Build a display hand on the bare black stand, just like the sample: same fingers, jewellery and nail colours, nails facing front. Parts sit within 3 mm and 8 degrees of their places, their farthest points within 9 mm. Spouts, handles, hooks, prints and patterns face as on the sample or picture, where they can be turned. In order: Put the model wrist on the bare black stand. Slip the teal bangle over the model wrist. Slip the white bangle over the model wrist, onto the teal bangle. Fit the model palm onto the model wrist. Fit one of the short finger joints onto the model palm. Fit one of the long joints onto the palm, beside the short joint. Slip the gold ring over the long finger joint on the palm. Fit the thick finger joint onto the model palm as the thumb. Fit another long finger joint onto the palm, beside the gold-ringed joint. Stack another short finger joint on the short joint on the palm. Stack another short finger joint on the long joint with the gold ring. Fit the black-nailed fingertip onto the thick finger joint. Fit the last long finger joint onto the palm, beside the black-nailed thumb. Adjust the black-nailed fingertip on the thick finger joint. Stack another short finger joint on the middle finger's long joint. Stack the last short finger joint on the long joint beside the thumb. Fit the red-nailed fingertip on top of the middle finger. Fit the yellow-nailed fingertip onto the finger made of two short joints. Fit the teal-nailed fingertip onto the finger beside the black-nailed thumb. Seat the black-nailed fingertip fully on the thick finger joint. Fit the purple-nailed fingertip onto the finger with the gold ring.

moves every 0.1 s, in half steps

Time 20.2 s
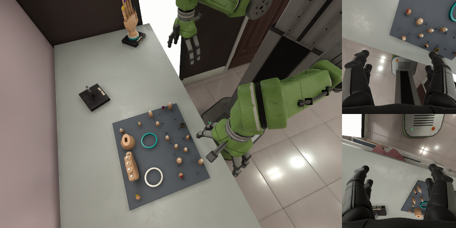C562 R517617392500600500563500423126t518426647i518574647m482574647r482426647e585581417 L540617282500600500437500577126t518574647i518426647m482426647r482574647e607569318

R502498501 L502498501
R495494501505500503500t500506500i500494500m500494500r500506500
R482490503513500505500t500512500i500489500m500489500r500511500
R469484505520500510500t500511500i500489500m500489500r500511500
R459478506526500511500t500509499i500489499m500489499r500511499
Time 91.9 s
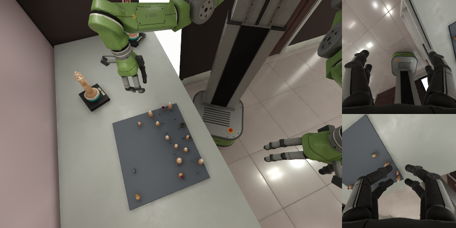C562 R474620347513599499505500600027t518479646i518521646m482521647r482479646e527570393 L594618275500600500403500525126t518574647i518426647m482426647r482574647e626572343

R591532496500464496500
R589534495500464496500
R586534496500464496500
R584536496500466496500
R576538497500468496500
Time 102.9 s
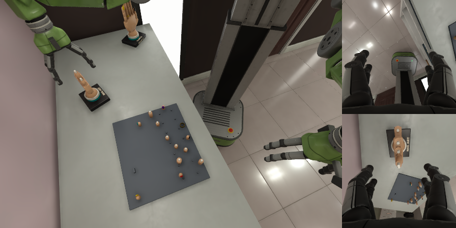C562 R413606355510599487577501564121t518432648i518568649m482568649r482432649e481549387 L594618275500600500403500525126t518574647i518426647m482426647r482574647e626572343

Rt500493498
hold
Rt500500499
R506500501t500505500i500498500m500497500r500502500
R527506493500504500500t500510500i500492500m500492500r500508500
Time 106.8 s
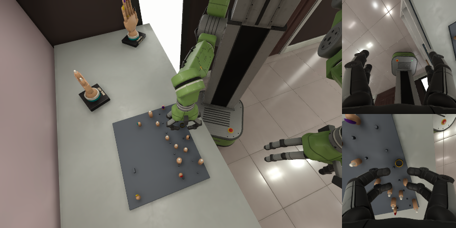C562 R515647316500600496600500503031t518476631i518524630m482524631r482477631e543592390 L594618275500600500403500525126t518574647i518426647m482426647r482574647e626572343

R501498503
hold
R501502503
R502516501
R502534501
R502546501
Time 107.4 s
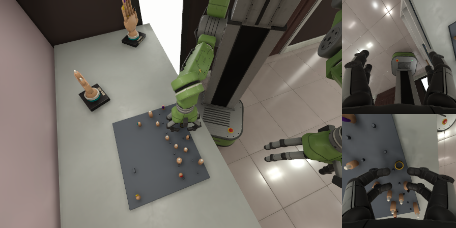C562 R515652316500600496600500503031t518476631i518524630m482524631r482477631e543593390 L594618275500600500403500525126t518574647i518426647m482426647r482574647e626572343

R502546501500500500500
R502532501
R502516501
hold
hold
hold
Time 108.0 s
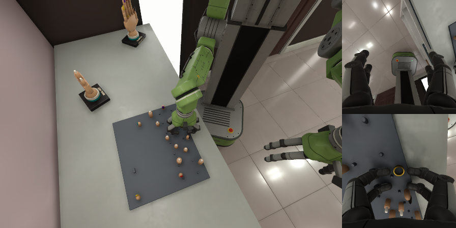C562 R515658316500600496600500503031t518476631i518524630m482523631r482477631e543594390 L594618275500600500403500525126t518574647i518426647m482426647r482574647e626572343

R501498503
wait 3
R502500501t500505500i500495500m500495500r500505500
hold
Ri500495500m500495500r500505500
Rt500503500i500495500m500495500r500505500
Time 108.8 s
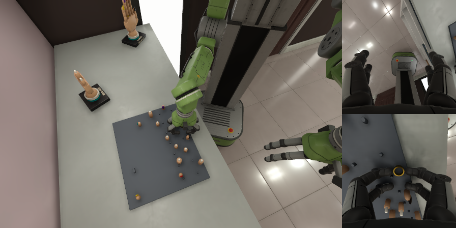C562 R515658316500600496600500503023t518481631i518519630m482519631r482481631e543594391 L594618275500600500403500525126t518574647i518426647m482426647r482574647e626572343

Ri500495500m500495500r500505500
Rt500502500i500495500m500495500r500505500
Rt500498500i500501500m500495500r500505500
Ri500501500m500495500r500505500
Rm500495500r500505500
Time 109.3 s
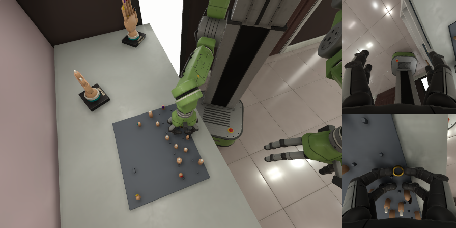C562 R515658316500600496600500503020t518481631i518517631m482512631r482488631e543594391 L594618275500600500403500525126t518574647i518426647m482426647r482574647e626572343

Rm500495500r500505500
Rm500495500r500505500
Rm500495500r500505500
Rt500504499i500497499m500498498r500502498
Rt500507498i500493497m500495496r500505496
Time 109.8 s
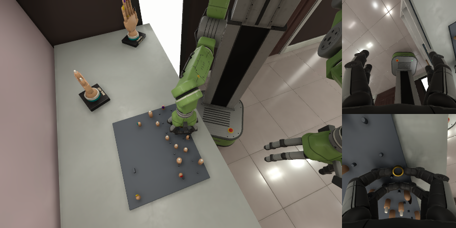C562 R515658316500600496600500503020t518481630i518517630m482507631r482493631e543594391 L594618275500600500403500525126t518574647i518426647m482426647r482574647e626572343

hold
R499496502t500505499
R496478502m500496498r500504498
R490458506
R463442515500498500500
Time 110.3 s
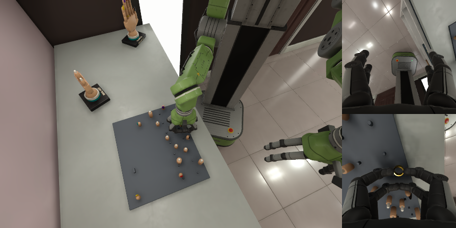C562 R514654316500600496600500503016t518483631i518516630m482506629r482494629e543593391 L594618274500600500403500525126t518574647i518426647m482426647r482574647e626572343

R435436524
R416438532502496501500
R411442533
R410446535502496501500
R408446534
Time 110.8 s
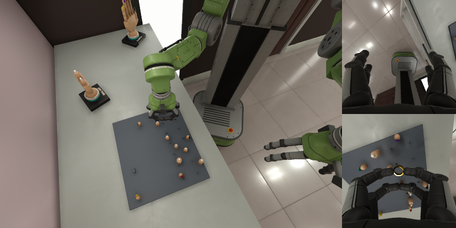C562 R493638324500600496600500507016t518484631i518516630m482506629r482494629e536589389 L594618275500600500403500525126t518574647i518426647m482426647r482574647e626572343

R408448534502496501500
R407450535
R407452535502498501500
R409454536502496501500
R407452535502496501500
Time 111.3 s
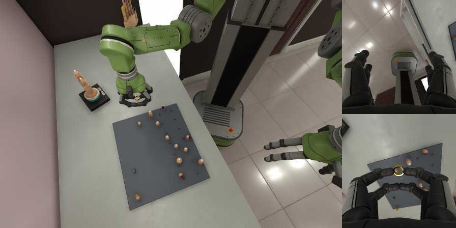C562 R468626333501600497600500510016t518484631i518516630m482506629r482494629e523582385 L594618275500600500403500525126t518574647i518426647m482426647r482574647e626572343

R407454535502496501500
R407454535
R407456535502498501500
R407456535501496503500
R407456535501496503500
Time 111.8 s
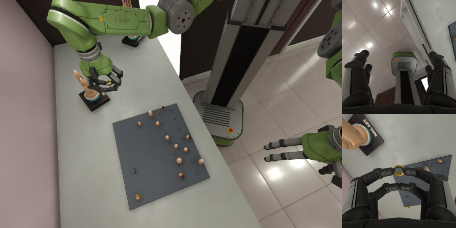C562 R443614342501600498599499513016t518484631i518516630m482506629r482494629e506571383 L594618275500600500403500525126t518574647i518426647m482426647r482574647e626572343

R406458537
R406460537502498501500
R409464536501496503500
R413468532501496503500
R433482527
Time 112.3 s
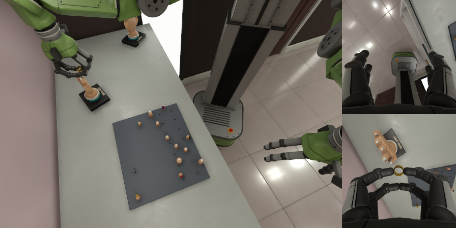C562 R418605351501600499599499516016t518484631i518516630m482506629r482494629e487555382 L594618275500600500403500525126t518574647i518426647m482426647r482574647e626572343

R454494519t500504497i500494498
R479506511
R496506502
R504506500t500504498i500493497m500495498r500505498
hold
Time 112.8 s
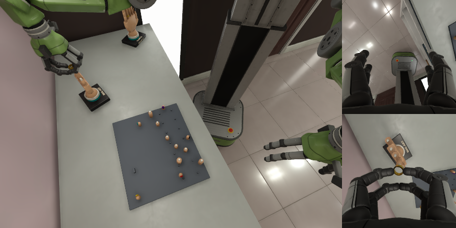C562 R411606354500600499599500516016t518484630i518515630m482506629r482494629e482551383 L594618275500600500403500525126t518574647i518426647m482426647r482574647e626572343

hold
hold
hold
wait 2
R506496501
hold
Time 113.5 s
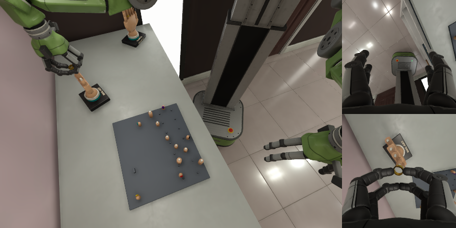C562 R411606354500600499599500516015t518484631i518515630m482506630r482494630e483552383 L594618275500600500403500525126t518574647i518426647m482426647r482574647e626572343

R506496501
hold
hold
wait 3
R503502502497498510500
R503508502493498519500
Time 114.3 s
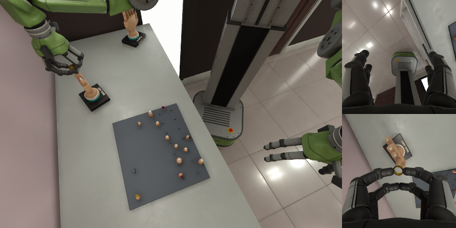C562 R411606354498600498599503516015t518484631i518515630m482506630r482494630e484553383 L594618275500600500403500525126t518574647i518426647m482426647r482574647e626572343

R507516504493498519500
R505520503496500514500
R503532502498500508500
R502542501
R502548501
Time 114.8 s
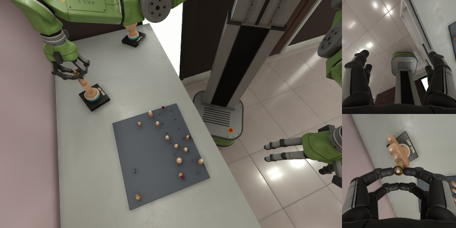C562 R411614354487599495598514517015t518484631i518515630m482506630r482494630e490564386 L594618275500600500403500525126t518574647i518426647m482426647r482574647e626572343

R502548501
R503534502
R503518502
R503506502
hold
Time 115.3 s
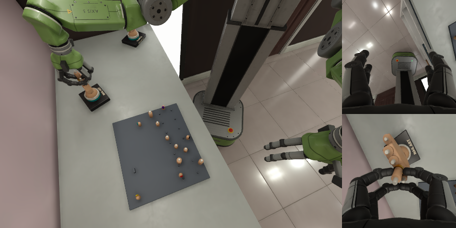C562 R411621354487599495598514517015t518484630i518515630m482506630r482494630e491566386 L594618275500600500403500525126t518574647i518426647m482426647r482574647e626572343

hold
hold
hold
hold
R502498501500500500500
hold
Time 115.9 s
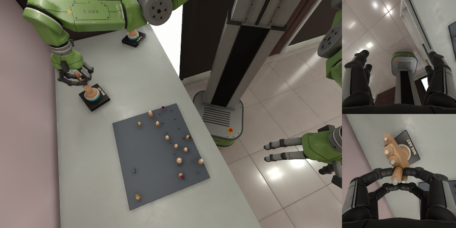C562 R411621354486599495598514517015t518484630i518515630m482506630r482494630e491566386 L594618275500600500403500525126t518574647i518426647m482426647r482574647e626572343

hold
hold
R503498502
hold
R502498501
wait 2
Rt500502499i500497499m500498499r500502499
Rt500500499i500499500m500501500r500499500
Rt500499500i500501500m500502500r500498500
Rt500498500i500502500m500503500r500497500
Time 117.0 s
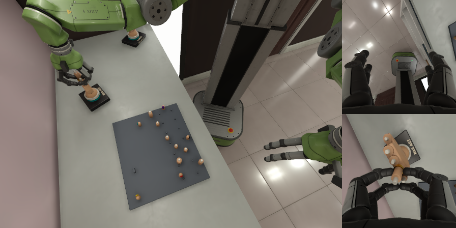C562 R411621353487599495598514517017t518483630i518516630m482508630r482492630e491566386 L594618275500600500403500525126t518574647i518426647m482426647r482574647e626572343

Rt500497500i500503500m500503500r500497500
Rt500497500i500503500m500503500r500497500
Rt500493500i500509500m500513500r500487500
Rm500514500r500486500
Rt500497500i500505500m500511500r500489500
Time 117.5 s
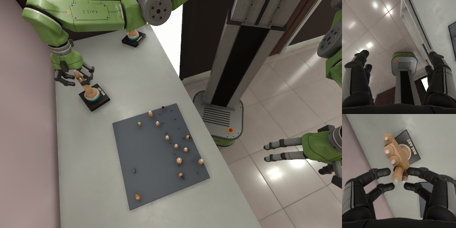C562 R411621353487599495598514517032t518476630i518524630m482520630r482480630e491566386 L594618275500600500403500525126t518574647i518426647m482426647r482574647e626572343

Ri500500501
Ri500499500
hold
R503492502
R507480504
R507472504
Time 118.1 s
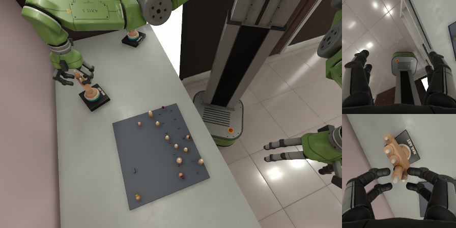C562 R411620354487599495598514517031t518476630i518524630m482523630r482477630e491566386 L594618275500600500403500525126t518574647i518426647m482426647r482574647e626572343

R505468503
R503476502
hold
hold
hold
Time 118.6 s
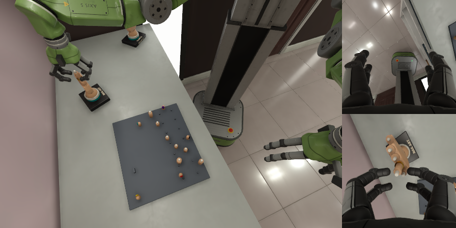C562 R411615354487599495598514517031t518476630i518524630m482523630r482477630e491564386 L594618275500600500403500525126t518574647i518426647m482426647r482574647e626572343

hold
hold
R502496501
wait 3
Rt500499503i500502503m500502503r500498503
Rt500488511i500512511m500513511r500487511
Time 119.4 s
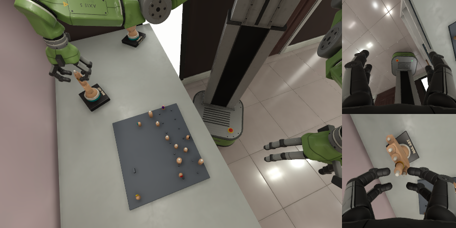C562 R411615354487599495598514517033t518476632i518525632m482524632r482476632e491564386 L594618275500600500403500525126t518574647i518426647m482426647r482574647e626572343

Rt500472517i500530517m500531517r500469517
R503498502t500460514i500538514m500539514r500461514
Rt500463505i500534506m500534506r500466506
Rt500476500i500524500m500524500r500476500
Rt500489498
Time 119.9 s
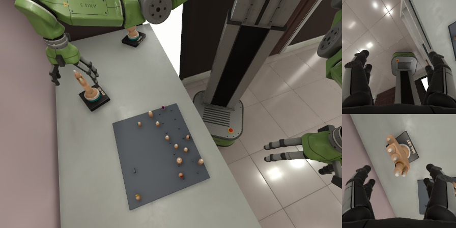C562 R411615354487599495598514517126t519428647i518571647m482571647r482429647e491564386 L594618275500600500403500525126t518574647i518426647m482426647r482574647e626572343

hold
hold
R524500487498508499500t500508500i500494500m500494500r500506500
R547504468497518498500t500514500i500488500m500488500r500512500
R569510450497526498500
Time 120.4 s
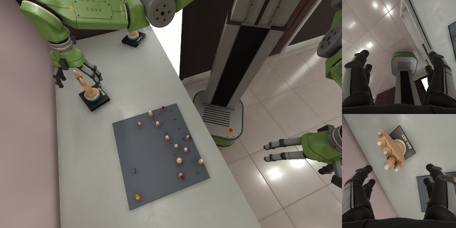C562 R417616349487599495599513508113t519437647i518566647m482566647r482435647e494567385 L594618275500600500403500525126t518574647i518426647m482426647r482574647e626572343

R581510441496530500500t500508500i500490499m500490499r500510499
R586512437496532500500t500505500i500490499m500490499r500510499
R586512437494532499500t500504500i500489500m500489500r500511500
R585514439495532497500t500504500i500488500m500488500r500512500
R585514439495532497500t500506500i500488500m500488500r500513500
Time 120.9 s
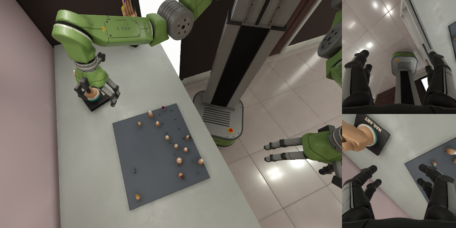C562 R439620332486599495597513479089t519445647i518550647m482550647r482450647e507576380 L594618275500600500403500525126t518574647i518426647m482426647r482574647e626572343

R583512438495532497500t500507500i500488500m500488500r500512500
R583514438494530499500t500508500i500488500m500488500r500512500
R586514437494532499500t500508500i500488500m500488500r500512500
R586514437495532497500t500509500i500488500m500488500r500512500
R585514439495532497500t500509500i500488500m500488500r500512500
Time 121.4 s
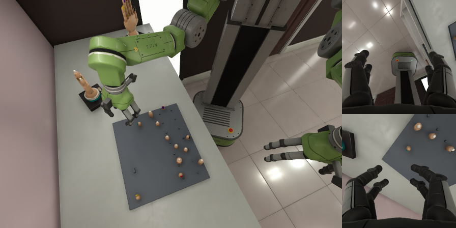C562 R461624315486599494587510451059t519458647i518532647m482533647r482468647e519580376 L594618275500600500403500525126t518574647i518426647m482426647r482574647e626572343

R585514439494532499500t500510500i500489500m500489500r500510500
R585516439494532499500t500512500i500495500m500495500r500505500
R583514438492532498500t500512500i500496500m500496500r500504500
R583514438493532496500t500505500r500501500
R585516439495532497500t500503499i500492498m500492498r500508498
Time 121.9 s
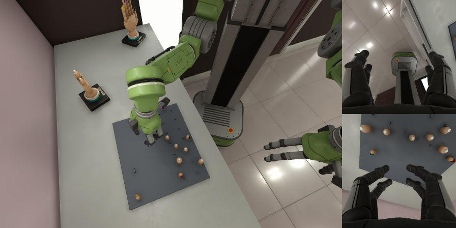C562 R483629298485599494568506427036t518472647i518524647m482524647r482476647e527582370 L594618275500600500403500525126t518574647i518426647m482426647r482574647e626572343

R585518439494532499500t500503500i500499500m500499500r500501500
R582518440492532498500t500502500i500498500m500498500r500502500
R580520440492530498500t500506499i500495499m500495499r500505499
R574522446494528499500t500503500i500502500m500502500r500498500
R558524460494524499500
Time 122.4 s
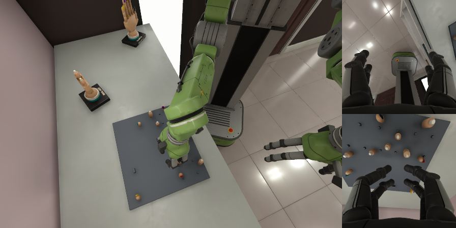C562 R503635282484599493546501411027t518477646i518520646m482520646r482480646e535580361 L594618274500600500403500525126t518574647i518426647m482426647r482574647e626572343

R539522474497516498500r500496501
R519518488497508498500
R505512499
hold
hold
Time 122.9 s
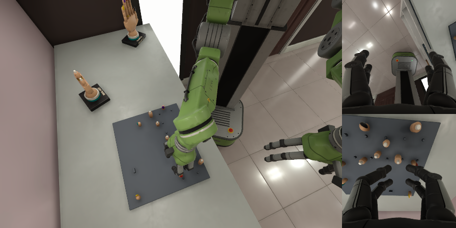C562 R507639280485599493541499409030t518477647i518523646m482523646r482477646e536580359 L594618275500600500403500525126t518574647i518426647m482426647r482574647e626572343

R501498503500500500500
hold
hold
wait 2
R498498503
hold
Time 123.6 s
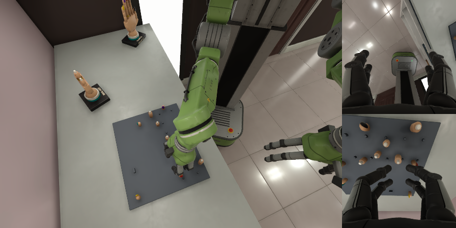C562 R506639280485599493541500409030t518477647i518523646m482523646r482477646e536580359 L594618274500600500403500525126t518574647i518426647m482426647r482574647e626572343

hold
hold
R501518503
R499538502
R498550503501500503500
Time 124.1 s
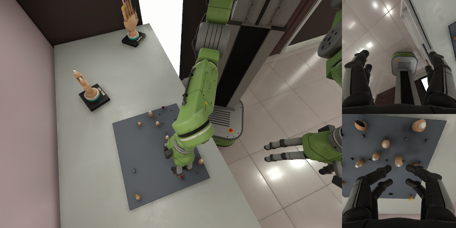C562 R506644280485599493541500409030t518477647i518523646m482523646r482477646e536580359 L594618275500600500403500525126t518574647i518426647m482426647r482574647e626572343

R499548502
R501534503
R501516503
R501504503
hold
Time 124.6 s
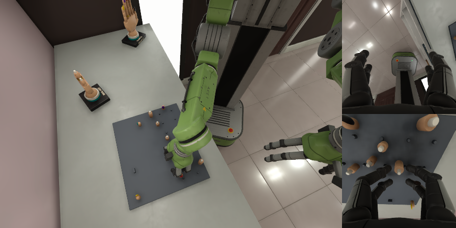C562 R506651280484598493541500409030t518477647i518523646m482523646r482477646e536580359 L594618275500600500403500525126t518574647i518426647m482426647r482574647e626572343

hold
hold
R502498501
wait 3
R503498502t500505500i500495500m500495500r500505500
R503500502t500510500i500490500m500490500r500510500
Rt500503499i500496499m500496499r500505499
Rt500501500i500499500m500500501r500501500
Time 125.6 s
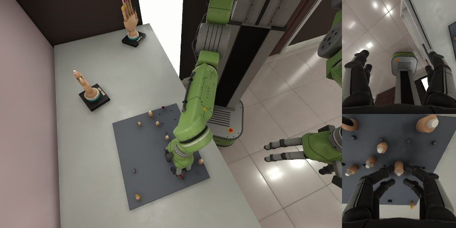C562 R506651280484598493541500409018t519483647i518517646m482517646r482484646e536580359 L594618275500600500403500525126t518574647i518426647m482426647r482574647e626572343

Rt500501500i500501500m500497500r500504500
Rt500503499i500496499m500497499r500504499
Rt500507498i500490497m500490497r500510497
R501494503t500501500i500500501m500497500r500502500
R501478505t500503499i500497499m500497499r500503499
